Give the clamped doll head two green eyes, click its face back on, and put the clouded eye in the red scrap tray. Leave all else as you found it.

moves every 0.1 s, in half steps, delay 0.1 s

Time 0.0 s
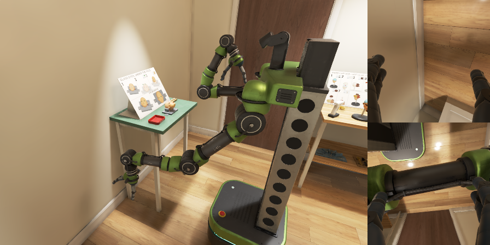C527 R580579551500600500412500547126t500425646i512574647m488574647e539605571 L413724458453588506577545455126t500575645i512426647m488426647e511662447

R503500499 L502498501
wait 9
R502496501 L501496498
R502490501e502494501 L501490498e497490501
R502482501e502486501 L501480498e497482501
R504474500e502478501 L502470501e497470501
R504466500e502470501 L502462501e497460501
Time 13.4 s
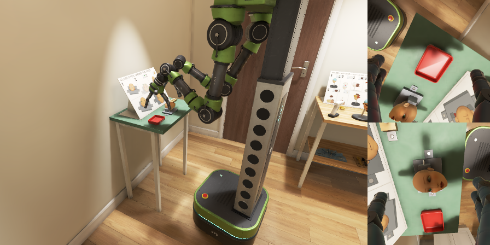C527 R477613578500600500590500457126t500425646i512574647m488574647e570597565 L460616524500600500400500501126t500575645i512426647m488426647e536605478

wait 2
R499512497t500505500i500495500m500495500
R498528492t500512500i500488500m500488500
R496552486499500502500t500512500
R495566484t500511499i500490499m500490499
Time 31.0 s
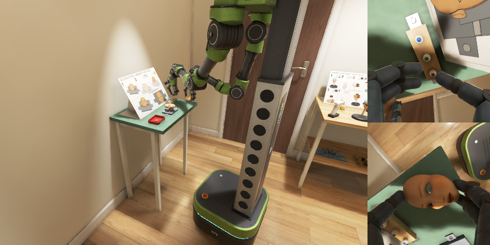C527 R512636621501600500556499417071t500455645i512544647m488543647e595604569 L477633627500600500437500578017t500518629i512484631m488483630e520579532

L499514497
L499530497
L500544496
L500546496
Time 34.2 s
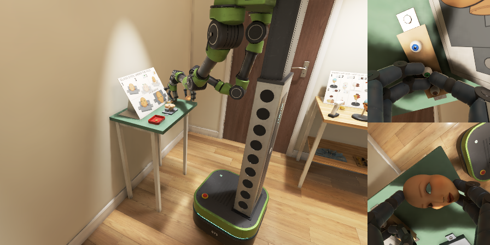C527 R512636621501600500556499417071t500455645i512544647m488543647e595604569 L477644626500600500437500578001t500509628i512486631m488495629e520579532

Li500506497
Lt500496498i500507497m500502499
Lt500495498m500502499
Lt500495497i500508496
Lt500494497i500509496m500502499
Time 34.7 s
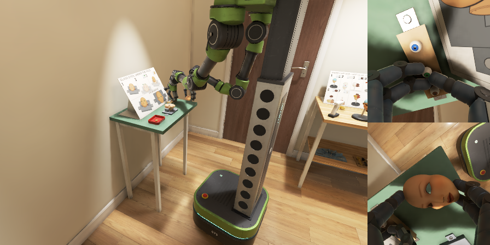C527 R512636622501600500556499417071t500455645i512544647m488543647e595604569 L477644626500600500437500578000t500508628i512486630m488497629e520579532

hold
L501496498m500502499
L501488498
L501476498
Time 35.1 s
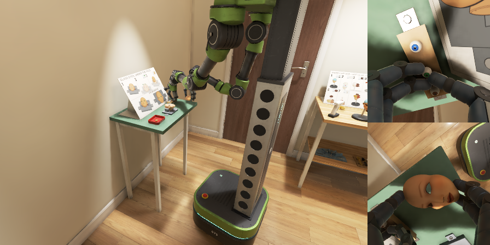C527 R512636622501600500556499417071t500455645i512544647m488543647e595604569 L477644626500600500437500578000t500508628i512486631m488498628e520579532

L502466496t500495498
L501450494t500498499i500507497m500499500
L501432494t500499500i500506498m500499501
L499428477500494500500
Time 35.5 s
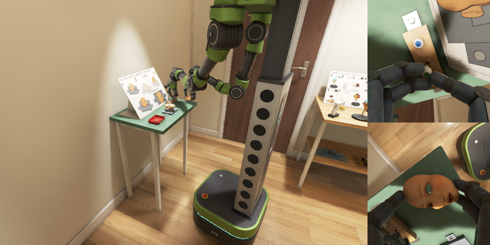C527 R512636622501600500556499417071t500455645i512544647m488543647e595604569 L477636626500600500437500578000t500508629i512486631m488497629e521580532

L499438447500486500500t500498499i500506497
L499456413498476499500
L501470389498470499500t500496497i500507496m500501499
L501478373498466499500t500495497
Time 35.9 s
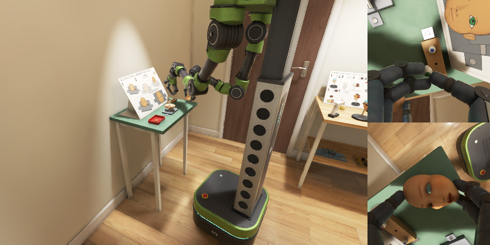C527 R512636622501600499556499417071t500455645i512544647m488543647e595604569 L477627614500600501428500570000t500509629i512487631m488497629e523587523

L502484367498464499500t500494497i500508496m500502499
L500484366498464499500t500494497m500502499
L501486368497464501500t500493496i500509495m500503498
L500492386497468501500
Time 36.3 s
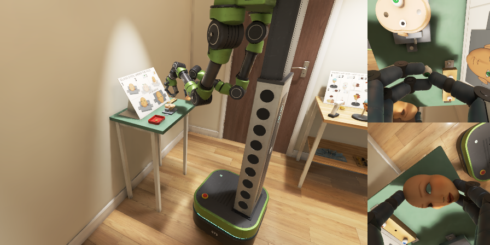C527 R512636621501600499556499417071t500455645i512544647m488543647e595604569 L477624589500600501414500551000t500508629i512487631m488498628e527597508

L499506413497476501500i500510495
L500520445498486499500
L501530473t500495498i500509496m500501500
L501528489t500497499i500507497m500499501
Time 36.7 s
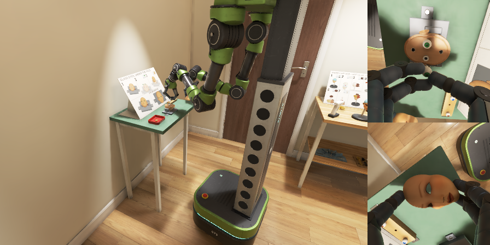C527 R512636621501600500556499417071t500455645i512544647m488543647e595604569 L477628580500600500410500543000t500508629i512487631m488498628e530600500

Lt500498500i500506497
Lt500498499
L501502498m500499500
Lt500497498
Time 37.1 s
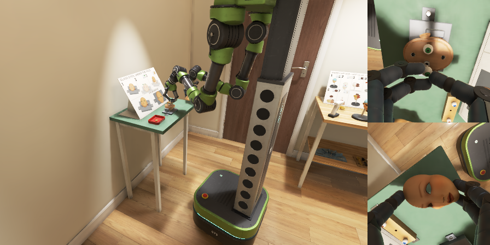C527 R512636621501600500556499417071t500455645i512544647m488543647e595604569 L477629580500600500410500543000t500509630i512487631m488497629e530600499

hold
hold
L503502499t500496498i500507497m500501500
L502508501t500494497i500508496m500502499
L502512501
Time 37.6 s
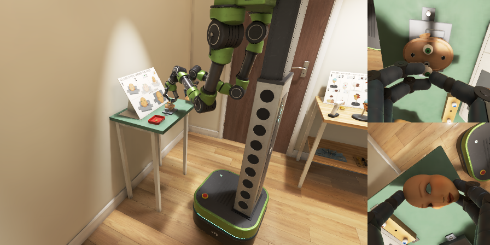C527 R512636621501600500556499417071t500455645i512544647m488543647e595604569 L477630580500600500410500543000t500509629i512487631m488497629e530600499

L501512498m500502499
L502512496
L503512495
L503512495
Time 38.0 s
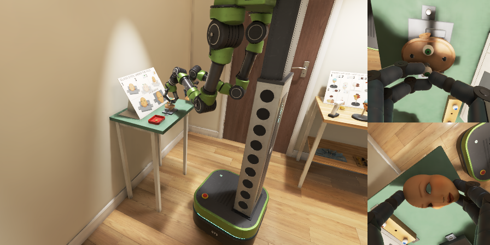C527 R512636621501600500556499417071t500455645i512544647m488543647e595604569 L477632580500600500410500543000t500508629i512487631m488498628e531601498

L503514495
L502514496
L502518496t500493496i500510495m500503499
Lt500492495i500511494m500504498
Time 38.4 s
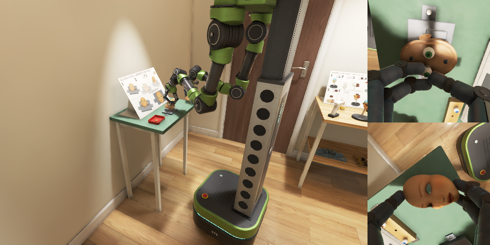C527 R512636621501600500556499417071t500455645i512544647m488543647e595604569 L477633580500600500410500543000t500508629i512487631m488498628e531601498

Lt500491495i500512494m500504497
Lt500490494i500513494m500505497
Rt500526497i500479496m500480496 Lt500489494i500514494m500505497
Li500514493m500505497
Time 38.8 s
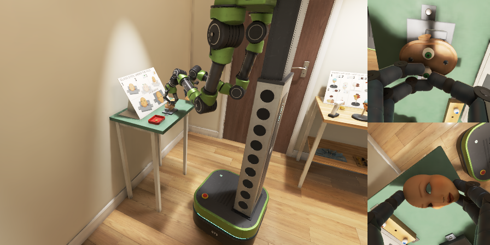C527 R512636621501600500556499417071t500455645i512544647m488543647e595604569 L477634580500600500410500543000t500507627i512487629m488500627e531601498

hold
L502504496
L502498496t500492496i500511496m500503498
Lt500497499i500504499m500501500
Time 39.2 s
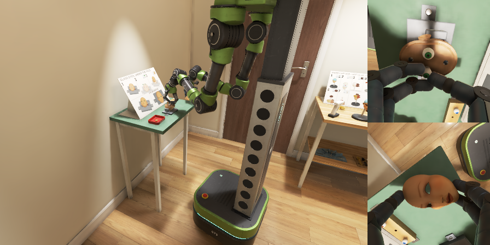C527 R512636621501600500556499417071t500455645i512543646m488542646e595604569 L477634580500600500410500543000t500507627i512486630m488500627e531601498

L504498497t500501500i500500499m500499500
Lt500502500i500498499m500498500
Lt500503499i500497499m500497499
Lt500504500i500496500m500496500
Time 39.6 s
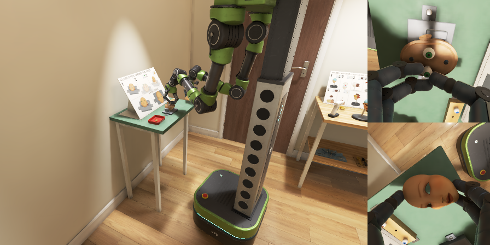C527 R512636621501600500556499417071t500455645i512543646m488542646e595604569 L478634579500600500410500543001t500510627i512484630m488498627e531601498

Lt500509501i500493501m500488502
Lt500510502i500496501m500486503
Lt500506502i500500501
Lt500502501i500503500
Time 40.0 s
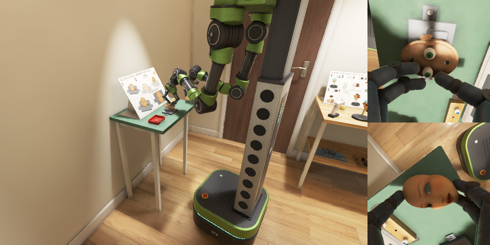C527 R512636621501600500556499417071t500455645i512543646m488542646e595604569 L478634579500600500410500543019t500519629i512479631m488486630e531601498

L501496498m500497501
L501486498
L501472498
L501454498
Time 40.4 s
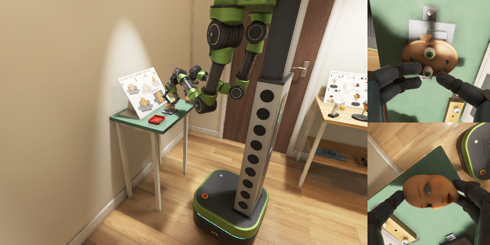C527 R512636621501600500556499417071t500455645i512543646m488542646e595604569 L478632579500600500410500543019t500519629i512482630m488483630e531601498

L498440492500498500500t500504500i500496500m500495500
L490438460500490500500t500513500i500488500m500487500
R499498497 L477444424500482500500t500520509i500480509m500479509
R492492489500498500500 L466456386500472500500t500521515i500478515m500478515
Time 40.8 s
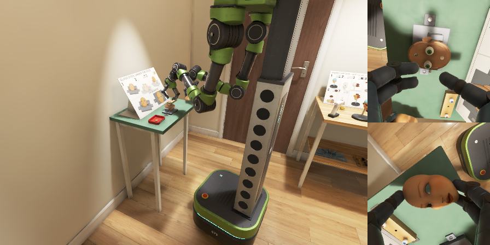C527 R512636622501600499556499417071t500455645i512543646m488542646e595604569 L476622574500600500408500539040t500530632i512472633m488472633e530601497

R486486476502494501500 L460464364500466500500t500527514i500476513m500476513
R469474456502486501500 L456470351500464500500i500479508m500479508
R455462439502480501500 L455470348499464502500t500514503i500485503m500485503
R443452426499476502500 L457472356497464501500i500492501m500492501
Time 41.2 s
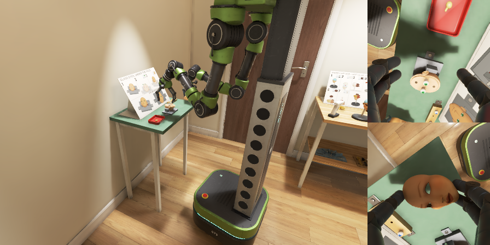C527 R507632615500600500562500421071t500455645i512543646m488542646e593604569 L468616550500600501402500519094t500556646i512445647m488445647e532603487

R436450417499474502500 L461474367497466501500t500503500
R431454413499472502500 L469480397498474499500
R431458410500470500500 L479488429497484501500
R432468411500468500500 L490492463497492501500
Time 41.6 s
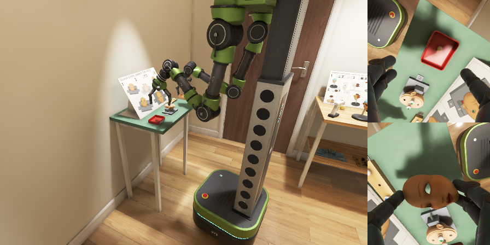C527 R495624601500600501574501433071t500455645i512543646m488542646e585602568 L462612530500600501400500503099t500559646i512442647m488442647e534604482

R436476413499466502500
R438484417499466502500 L500498496500498500500
R441492420499466502500
R453496436499474502500
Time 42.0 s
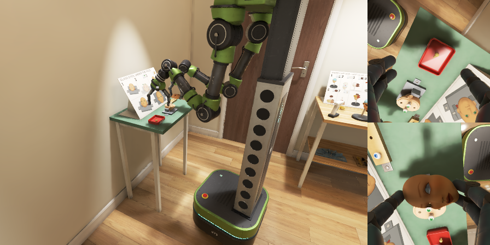C527 R484621586499600501586501449071t500455645i512543646m488542646e578600566 L462612529500600500400500501099t500559646i512442647m488442647e534604481

R467498455499482502500
R484498475499490502500
hold
hold
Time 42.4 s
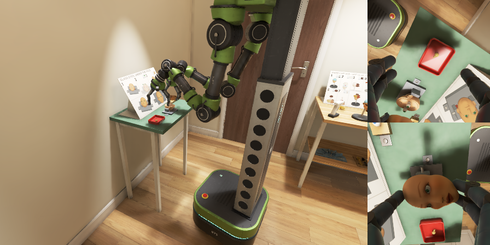C527 R479621580499600500590501457071t500455645i512543646m488542646e575599565 L462612528500600500400500501099t500559646i512442647m488442647e534604481

hold
L503498499
hold
hold
R504498502 L504498500
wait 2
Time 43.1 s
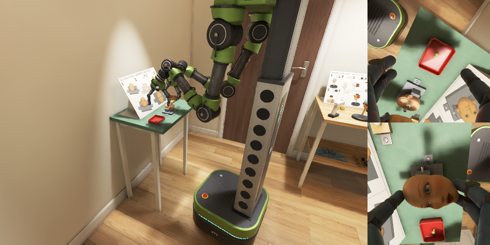C527 R480621580499600500590501457071t500455645i512543646m488542646e575599565 L462612529500600500400500501099t500559646i512442647m488442647e534604481

hold
R496504491
R488508480
R484518471501500503500
R482528470
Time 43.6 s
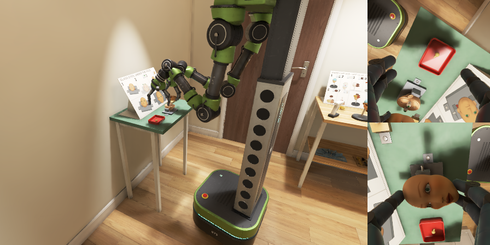C527 R478622578499600500590501457071t500455645i512543646m488542646e575599564 L462612529500600500400500501099t500559646i512442647m488442647e534604481

R487538477501498503500
R495542488
R500536496
R503530499
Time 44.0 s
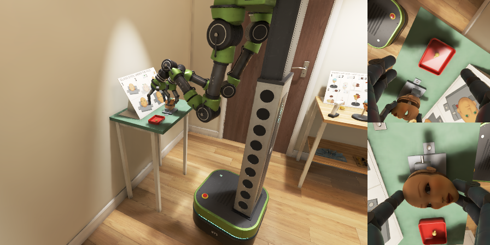C527 R476629574498600501590502457071t500455645i512543646m488542646e576599563 L462612529500600500400500501099t500559646i512442647m488442647e534604481

R502522501
R502520501
R503522499
R504526500
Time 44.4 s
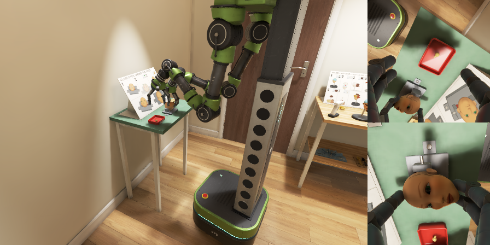C527 R476632574497600501590503458071t500455645i512543645m488542645e576600563 L462612528500600500400500501099t500559646i512442647m488442647e534604481

R504526500
R504522500t500527495i500480498m500480498
R504514500
R504504500
